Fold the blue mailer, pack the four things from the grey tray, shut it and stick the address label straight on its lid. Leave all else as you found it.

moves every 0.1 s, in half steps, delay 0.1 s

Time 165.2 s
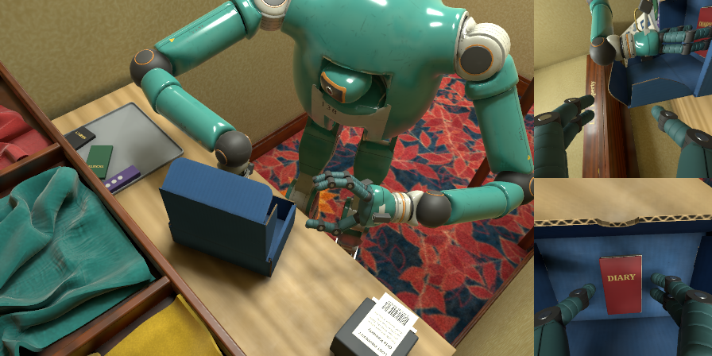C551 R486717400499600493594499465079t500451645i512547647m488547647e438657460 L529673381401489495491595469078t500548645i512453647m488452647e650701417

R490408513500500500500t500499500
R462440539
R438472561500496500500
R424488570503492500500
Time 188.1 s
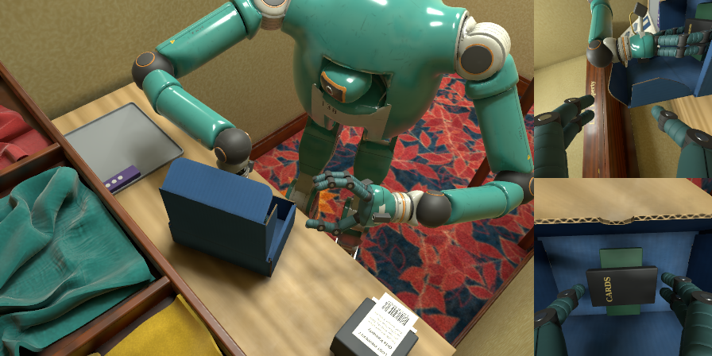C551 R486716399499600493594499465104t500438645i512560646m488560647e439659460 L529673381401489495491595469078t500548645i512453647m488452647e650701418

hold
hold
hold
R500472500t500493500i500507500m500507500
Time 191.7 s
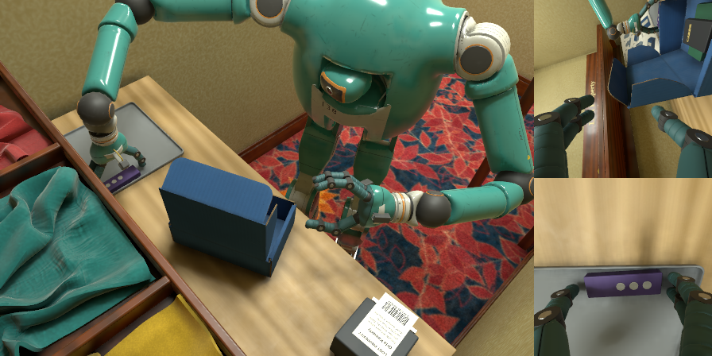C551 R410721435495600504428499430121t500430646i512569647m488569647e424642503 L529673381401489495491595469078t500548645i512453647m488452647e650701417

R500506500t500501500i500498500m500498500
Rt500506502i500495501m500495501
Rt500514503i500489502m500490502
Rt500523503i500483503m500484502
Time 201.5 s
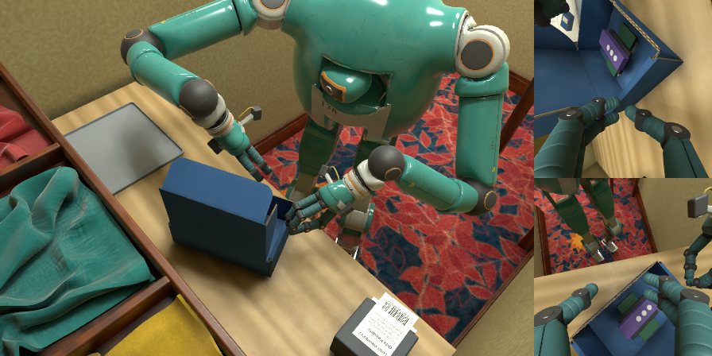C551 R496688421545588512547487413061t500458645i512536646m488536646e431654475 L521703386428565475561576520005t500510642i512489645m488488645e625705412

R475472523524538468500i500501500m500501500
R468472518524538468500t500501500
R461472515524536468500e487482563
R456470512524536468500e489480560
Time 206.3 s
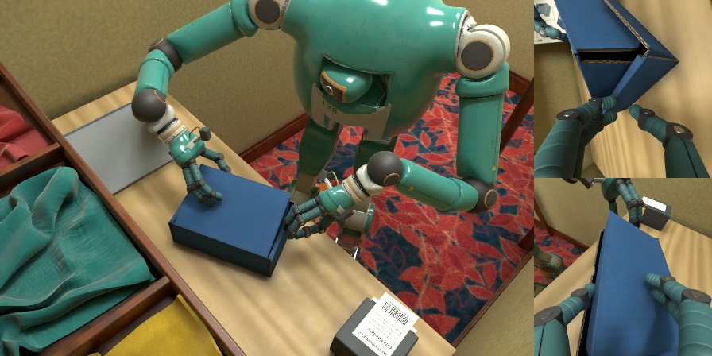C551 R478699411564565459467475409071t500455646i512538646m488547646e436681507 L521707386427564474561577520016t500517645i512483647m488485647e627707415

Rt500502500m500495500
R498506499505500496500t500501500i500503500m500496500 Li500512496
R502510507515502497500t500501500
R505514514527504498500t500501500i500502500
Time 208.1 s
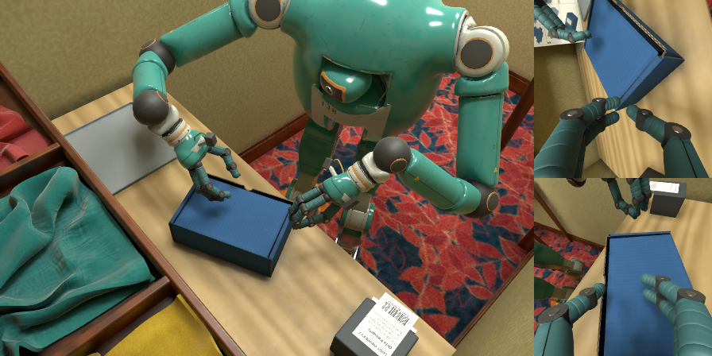C551 R484696410564573475464499407046t500469646i512531647m488533647e433676496 L523694386428565475562576518007t500513644i512489645m488488645e625703409

R595494439477508517500t500505500i500495500m500489500 L534394486495508496500
R595496442470510522500t500503500i500496500m500494500 L531392486495508496500
R594500443465510526500t500503499m500498499 L527392488495508496500e479432446
R594504443464510528500t500508498i500494499m500496499 L518394486492510497500e476424446
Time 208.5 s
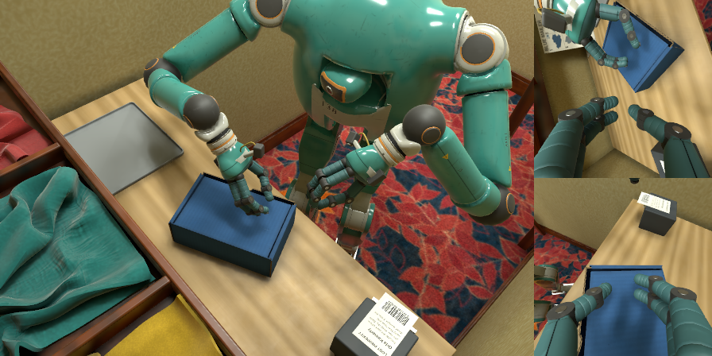C551 R504696396551575459461477411029t500476645i512523647m488522647e438679482 L531670383428565476565575512013t500516645i512486646m488486647e623690396

R595506442462512529500t500501500i500499500m500499500 L503396482491514495500e491402440
R593510441460512530500 L472418474489516494500e481406450
R593512441458512531500 L443448466488518493500e458432470
R593518441458512531500 L422496460489518494500
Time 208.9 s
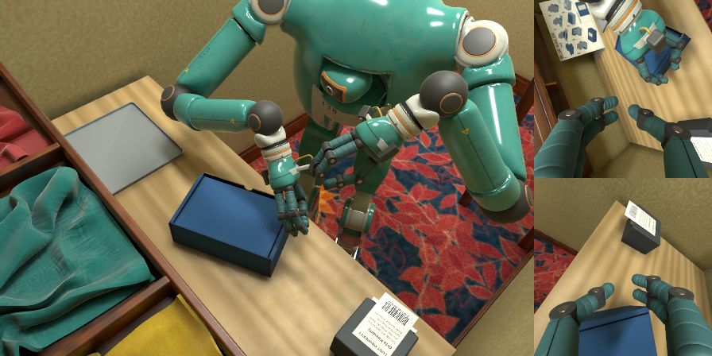C551 R524697383531569434464445425025t500479645i512520646m488521647e450685465 L528650378428566479568573499013t500516645i512486646m488486647e619670384

R592518439460512530500 L414536457491514495500
R593520441462512529500 L417560454491510498500
R595520442462512529500e608522452 L421566452493508500500
R594520443465510529500e607510456 L423570449494506498500
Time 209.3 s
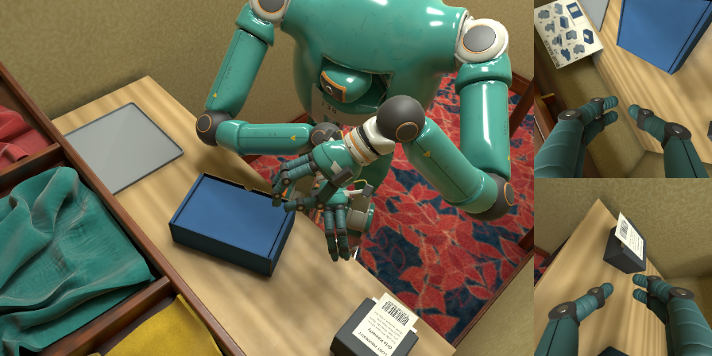C551 R544701369511551415474419448026t500478645i512521647m488521647e472693452 L510657368429568482570570487013t500516645i512486646m488486647e608667383

R593518445466510527500e609504463 L425568447494506498500
R597518446469510524500e614496469 L424566444494506501500
R592518452473508522500e612488475 L425566440496506499500
R558510471482504514500 L423558439494504498500
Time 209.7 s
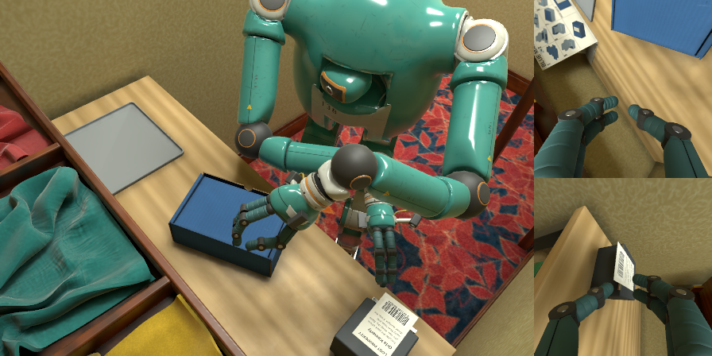C551 R565703356496530405488405471026t500478645i512521647m488521647e497694443 L494671356429569484570569481013t500516645i512486646m488486647e598669385

L427550444496504499500
R497504498 L451534465496502499500
L484514488497500500500
R500502500 L501504498
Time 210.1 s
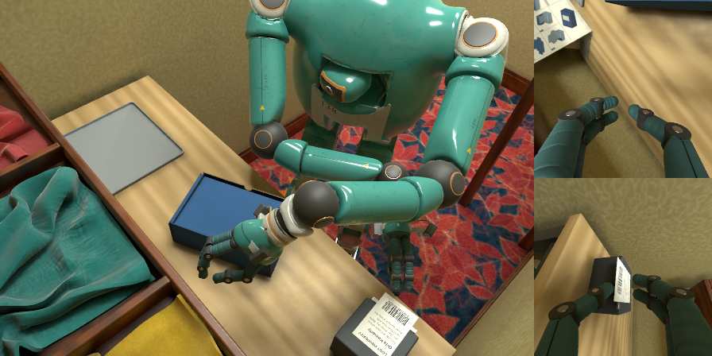C551 R569704354494524403492403476026t500478645i512521647m488521647e506692442 L481679347429569484571567477013t500516645i512486646m488486647e586664388

hold
hold
hold
R498502499 L497502500
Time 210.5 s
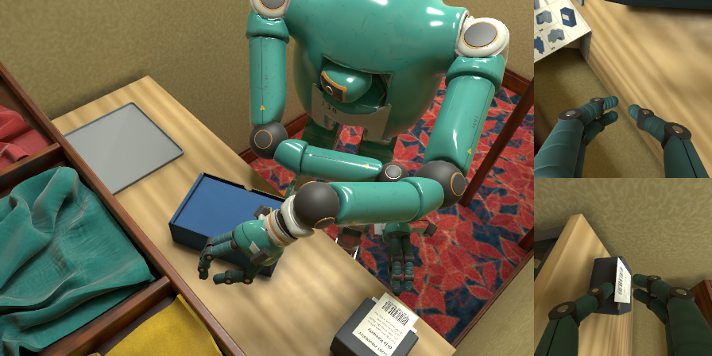C551 R569704354494525403492403476026t500478645i512521647m488521647e505692442 L482680347429569484570567478013t500516645i512486646m488486647e586665388

hold
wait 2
B499501499
B498505495
B495511490
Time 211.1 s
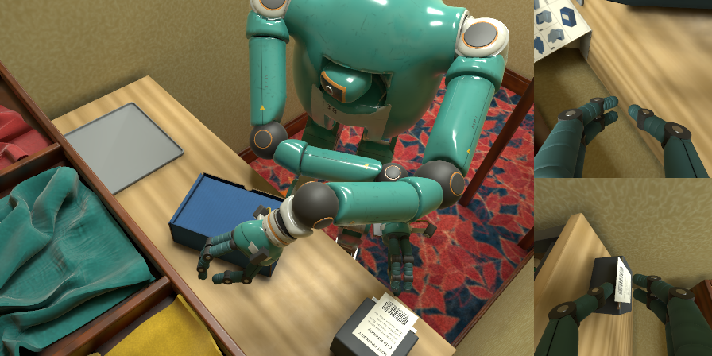C551 R569704354494525403492403476026t500478645i512521647m488521647e505692442 L481680347429569484570567478013t500516645i512486646m488486647e586665388

B492516485
B490521481
B488526476
B487530473
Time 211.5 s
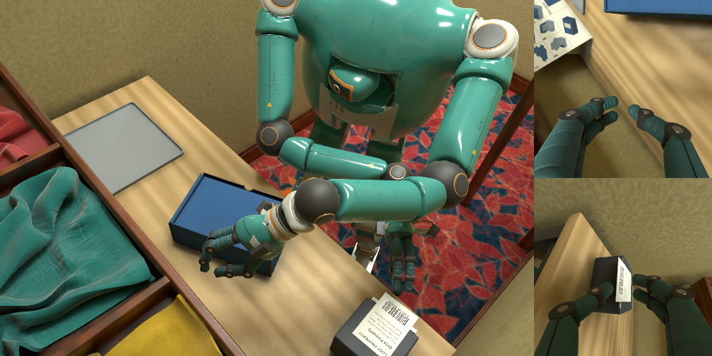C551 R570704354490525404491403476026t500478645i512521647m488521647e510692445 L482680351429569487569567475013t500516645i512486646m488486647e588665388

B485533470
B484535468
B484536467
B484536467
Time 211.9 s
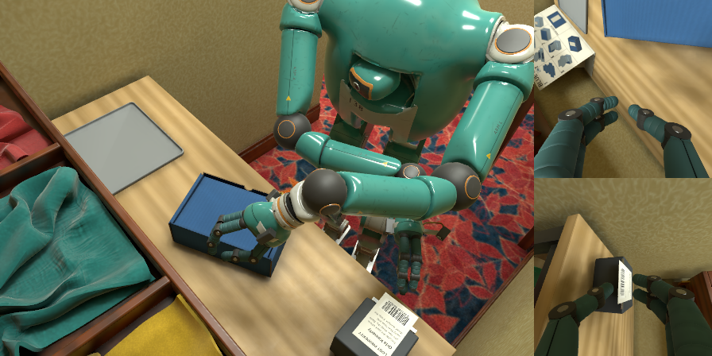C551 R573704355481525405489403477026t500478645i512521647m488521647e521692451 L485680360428569493567567468013t500516645i512486646m488486647e594665387

B484536467
B485534469
B485532470
B486529473
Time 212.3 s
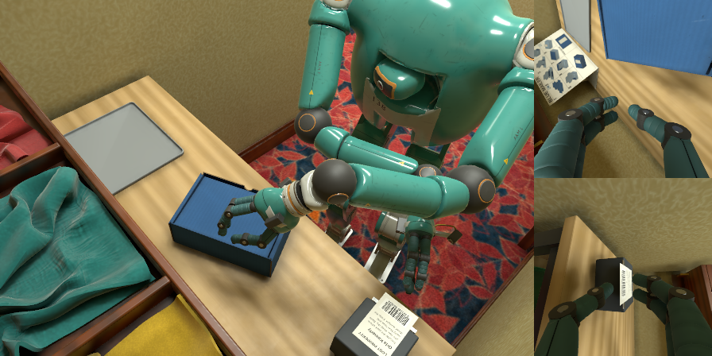C551 R576704356472525407486403478026t500478645i512521647m488521647e534692456 L489680369427569501563567462013t500516645i512486646m488486647e600665385

B488525477
B491520481
B493515485
B495510490
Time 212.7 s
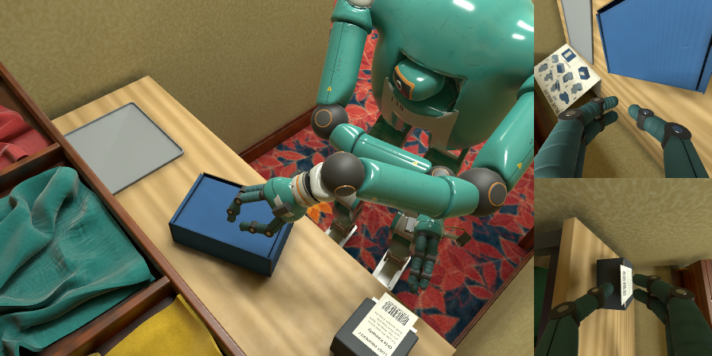C551 R578704356465525410485403480026t500478645i512521647m488521647e544692459 L493680376427569506560567457013t500516645i512486646m488486647e604665384

hold
hold
hold
hold
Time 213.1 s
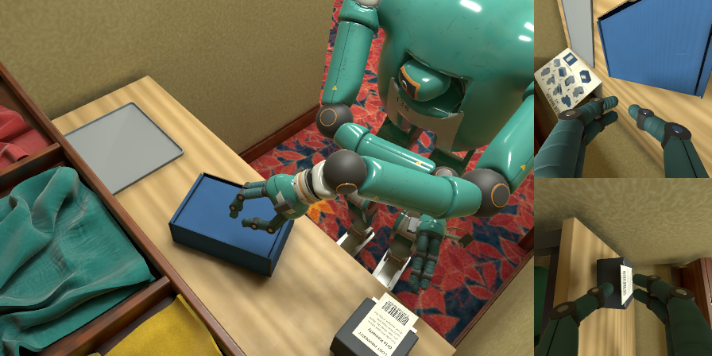C551 R579704356464525410485403480026t500478645i512521647m488521647e546692460 L493680378428569507560567456013t500516645i512486646m488486647e605665383

hold
E501500
E514499
E541498
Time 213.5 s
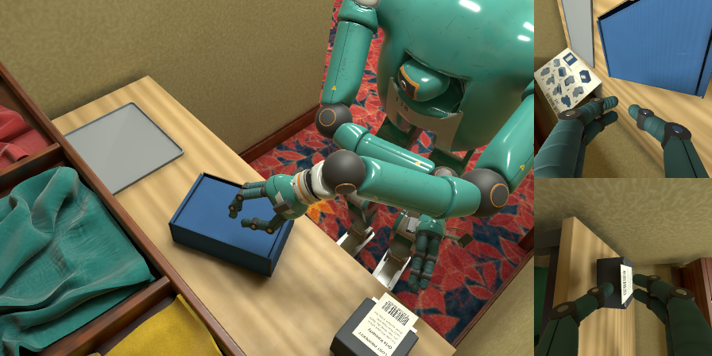C551 R578704356464525410485403480026t500478645i512521647m488521647e546692460 L493680378428569507560567456013t500516645i512486646m488486647e605665383

E574496
E602495
E614494
E608495
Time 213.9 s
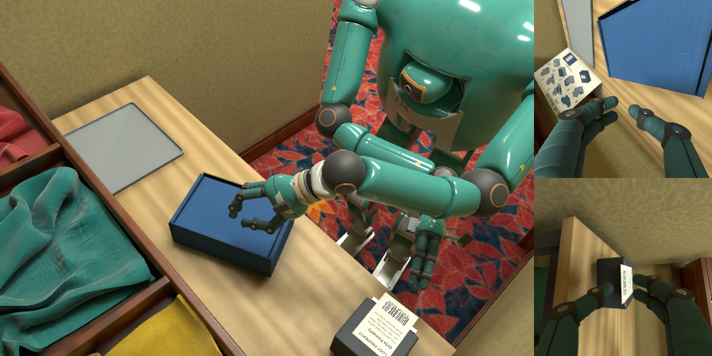C551 R578704356464525410484403480026t500478645i512521647m488521647e546692460 L493680378428569507560567456013t500516645i512486646m488486647e605665383

E583496
E550498
hold
hold
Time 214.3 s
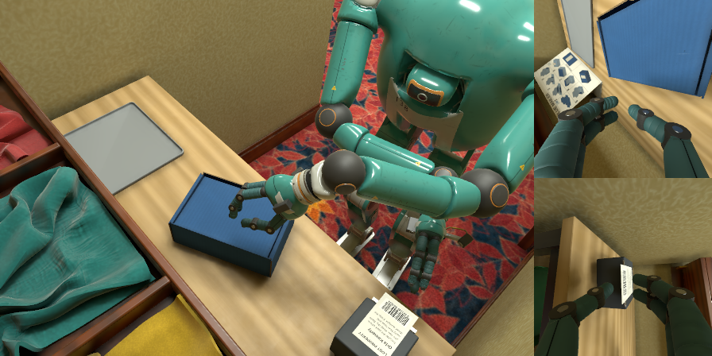C551 R578704356464525410484403480026t500478645i512521647m488521647e546692460 L493680378428569507560567456013t500516645i512486646m488486647e605665383

hold
hold
hold
hold
R480514479500502500500
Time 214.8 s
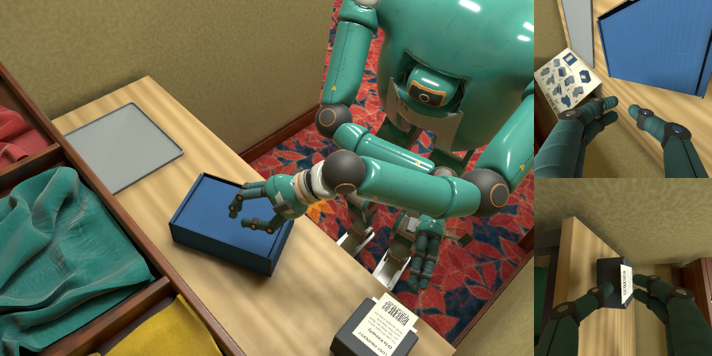C551 R578704356464525410484403480026t500478645i512521647m488521647e546692460 L493680378428569507560567456013t500516645i512486646m488486647e605665383

R462524458
R460520454500502500500
R469508465
R484502482
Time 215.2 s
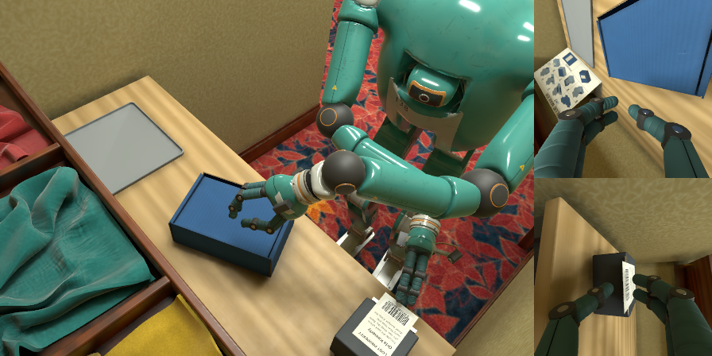C551 R571708349462525411484403480026t500478645i512521647m488521647e546691458 L493680377428569507560567456013t500516645i512486646m488486647e605665383

R494500494
hold
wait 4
R503500501
hold
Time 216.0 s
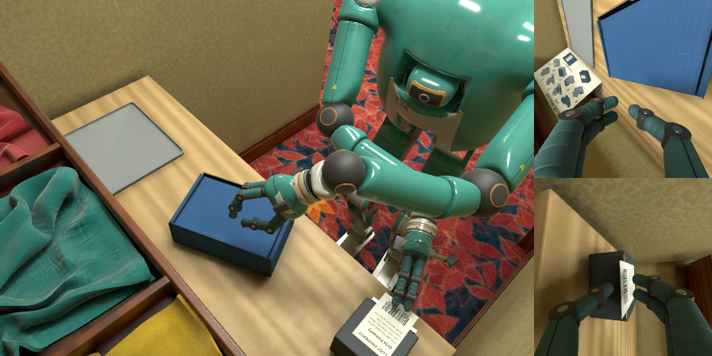C551 R570708347462525411484403480026t500478645i512521647m488521647e546690458 L493680378428569507560567456013t500516645i512486646m488486647e605665383

hold
hold
Rt500504500i500495500m500495500
hold
Rt500505500i500495500m500495500
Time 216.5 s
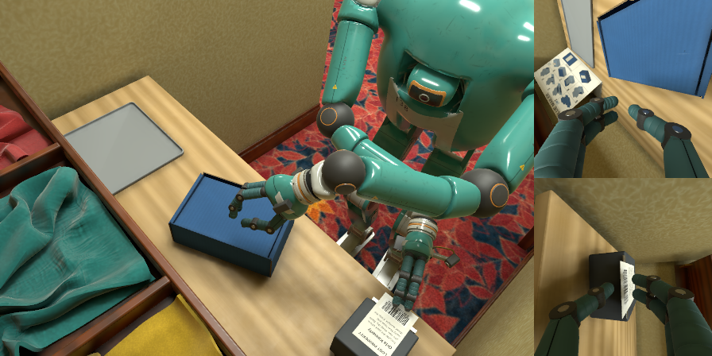C551 R570708347462525411484403480022t500480645i512519647m488519647e547690458 L493680378428569507560567456013t500516645i512486646m488486647e605665383

Rt500505500i500495500m500495500
Rt500504500i500495500m500495500
Rt500504500i500495500m500495500
Rt500504500i500495500m500495500
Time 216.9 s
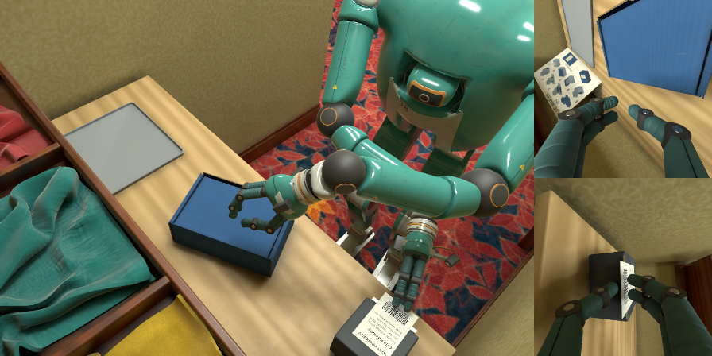C551 R570708347462525411484403480011t500485645i512513647m488513647e547690458 L493680378428569507560567456013t500516645i512486646m488486647e605665383

Rt500504500i500495500m500495500
Rt500504500i500495500m500495500
Rt500504500i500495500m500494500
Rt500504500i500496500
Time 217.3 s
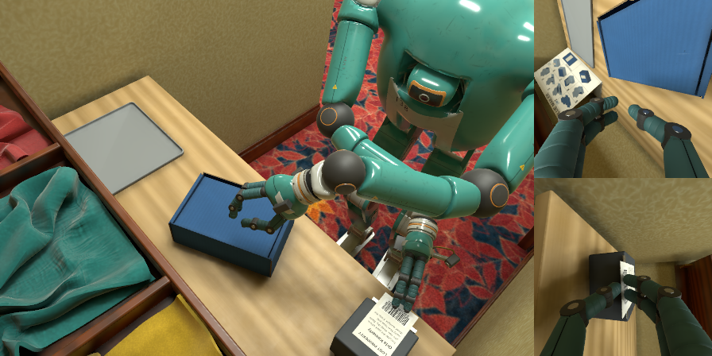C551 R570708347462525411484403480001t500490645i512508647m488508647e547690458 L493680378428569507560567456013t500516645i512486646m488486647e605665383

Rt500505500i500497500m500499499
Rt500503499i500498499m500496498
Rt500506497i500495497m500493497
Rt500507496i500493496m500491496
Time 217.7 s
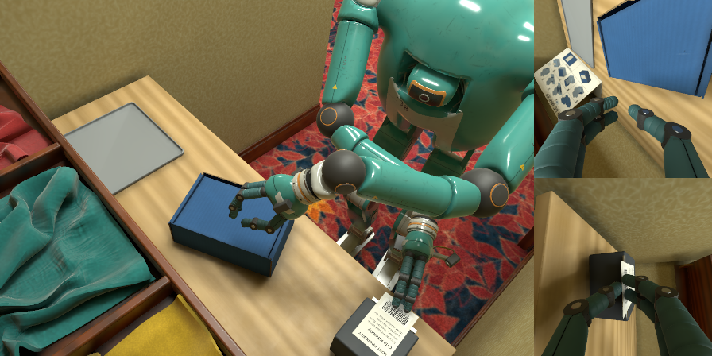C551 R570708347462525411484403480000t500491646i512506647m488508647e547690458 L493680378428569507560567456013t500516645i512486646m488486647e605665383

hold
Rt500509496i500493497m500491496
hold
R500498500
R501490502e493494497
R503486505e492492495
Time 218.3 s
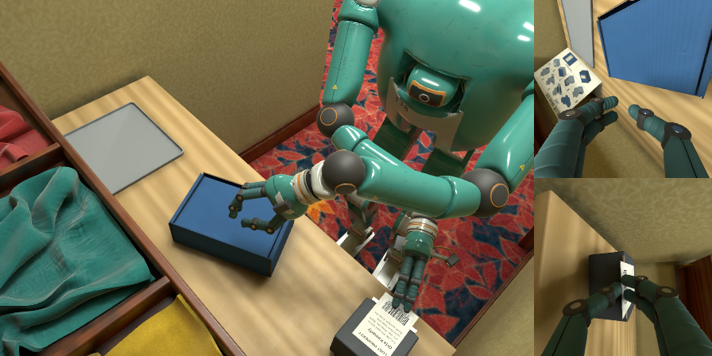C551 R570708347462524411484403480000t500492645i512505646m488507647e547690457 L493680378428569507560567456013t500516645i512486646m488486647e605665383

R506484506m500492497
R512474511497500502500m500493497
R517456520491500508500
R519448526489500512500
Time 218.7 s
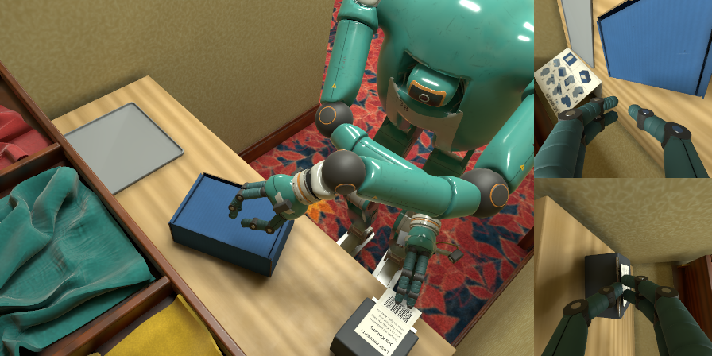C551 R571704348462523411485403481000t500492645i512505646m488506647e545689457 L493680378428569507560567456013t500516645i512486646m488486647e605665383

R515446528487500513500
R491460534489500509500e470500512
R450480541e442504529
R422490546e424506545
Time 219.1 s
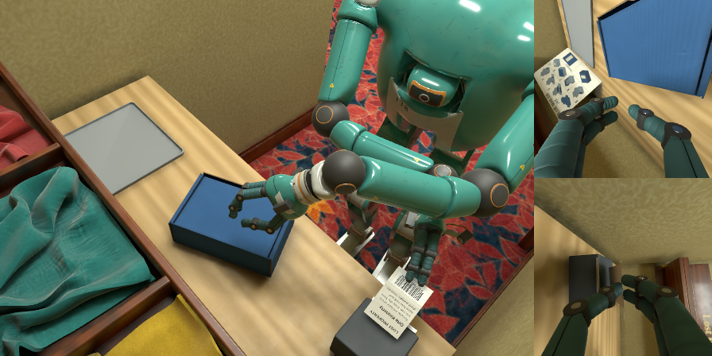C551 R573693355461513409493401489000t500492645i512505646m488506647e542689459 L493680378428569507560567456013t500516645i512486646m488486647e605665383

R415494548e421504551
R417494549e422500556
R417494549500498500500e423496562
R417492549502496499500e423490566
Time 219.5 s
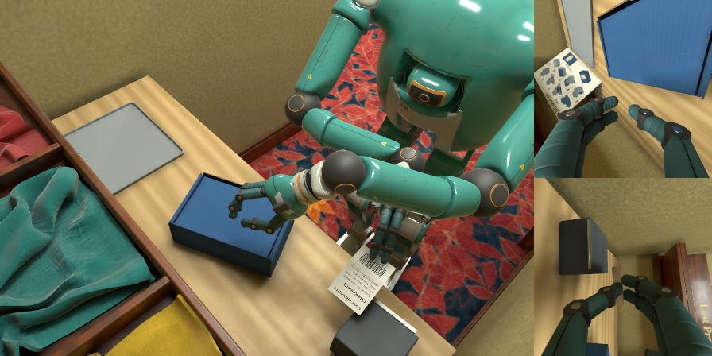C551 R556691366461512409493401489000t500492645i512505646m488506647e525690469 L493680378428569507560567456013t500516645i512486646m488486647e605665383

R417494549503496498500e426484570
R417496549503494498500e429478575
R417494552503494498500e430470581
R419494552503492498500e434462583
